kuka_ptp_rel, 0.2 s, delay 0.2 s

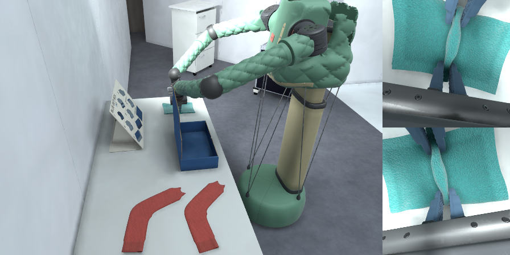R joints 57 55 -88 99 80 -57 -49, 702 -283 21, 0 30 -96, 100 1 0, 13. L joints 72 12 -108 86 76 -50 -11, 701 -193 21, 1 -30 -95, -100 0 0, 11. Torso joints 849. Base. Camera 880 1547 1013, -13 -83 -55, -99 15 0

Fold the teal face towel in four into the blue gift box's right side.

R: PTP_REL {A1 0.78, A2 0.50, A3 0.34, A4 1.27, A5 0.01, A6 -1.30, A7 0.90}
R: GRIP(5.3)
L: PTP_REL {A1 0.91, A2 0.49, A3 0.42, A4 1.32, A5 0.55, A6 -0.54, A7 0.08}
L: GRIP(5.8)
